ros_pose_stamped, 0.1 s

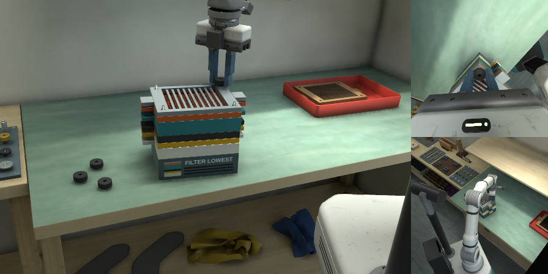R 415 395 973, -1 1 -100, -50 -86 0, 26. Camera -539 426 1302, 90 0 -45, 1 -100 3
pose: {position: {x: 0.4145, y: 0.3951, z: 0.9731}, orientation: {x: -0.965, y: 0.261, z: 0.004, w: 0.003}}
gripper: {position: 0.0262}

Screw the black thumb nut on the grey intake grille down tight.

pose: {position: {x: 0.4146, y: 0.3950, z: 0.9731}, orientation: {x: -0.867, y: 0.498, z: 0.004, w: -0.002}}
gripper: {position: 0.0163}
